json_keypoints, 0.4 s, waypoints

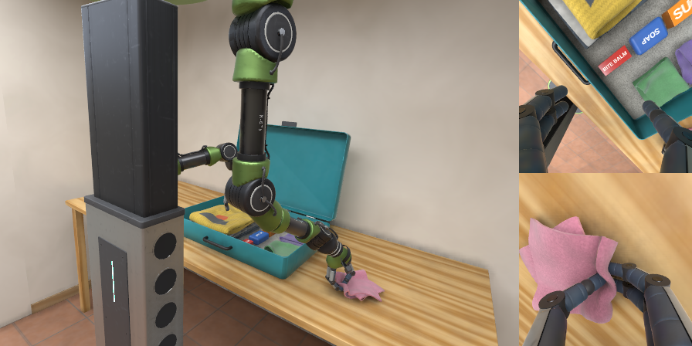R 442 -381 25, 18 -15 -97, -74 62 -24, 0, tips 0 -7 141, 12 10 144, -12 10 144. L 399 57 224, 0 0 -100, 73 -68 0, 99, tips 0 59 146, 12 -57 146, -12 -57 146. Base. Camera -518 -642 636, 81 54 -23, 57 -82 6
{"right": {"points": [419.7, -362.8, 141.3, 449.3, -387.5, 27.2, 434.4, -375.1, 22.4], "thumb": [0.0, -6.9, 140.8], "index": [11.5, 9.9, 144.4], "middle": [-11.5, 10.1, 144.3]}, "left": {"points": [398.7, 56.8, 344.3, 442.9, 16.3, 224.4, 355.1, 97.3, 224.2], "thumb": [0.0, 59.1, 145.6], "index": [11.5, -57.5, 146.4], "middle": [-11.5, -57.4, 146.4]}, "base": [0.0, 0.0, 0.000]}

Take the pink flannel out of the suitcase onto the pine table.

{"right": {"points": [416.8, -360.1, 142.3, 458.1, -394.6, 32.0, 419.6, -362.4, 19.6], "thumb": [0.0, -27.2, 146.1], "index": [11.5, 24.7, 147.0], "middle": [-11.5, 24.8, 146.9]}, "left": {"points": [398.4, 56.8, 344.4, 442.9, 16.1, 224.6, 354.7, 97.4, 224.3], "thumb": [0.0, 59.3, 145.6], "index": [11.5, -57.8, 146.3], "middle": [-11.5, -57.8, 146.4]}, "base": [0.1, 0.0, 0.000]}
